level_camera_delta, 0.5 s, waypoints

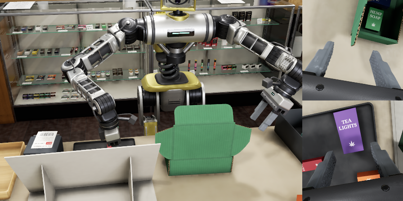R -118 744 994, 18 98 3, 18 0 -98, 58. L 367 600 975, -50 87 -6, -12 0 99, 60. Base. Camera 818, 0 47 88, 100 0 0

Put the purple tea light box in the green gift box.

R527548506500500500500 L500500500 B500500500
